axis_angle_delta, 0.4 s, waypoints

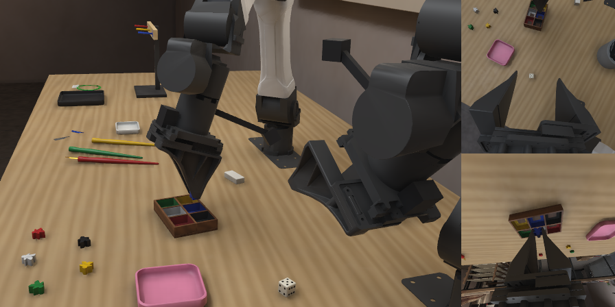R 305 -37 49, 34 6 -94, -14 99 1, 15. L 217 200 156, 24 -58 -78, -96 -24 -12, 75. Camera 482 686 378, -29 -90 -34, -95 30 2

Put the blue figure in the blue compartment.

right position: 0.0 0.0 -0.7; rotation: -0.90 0.44 -0.06 0.4; gripper: 0.5
left position: 0.0 0.0 0.0
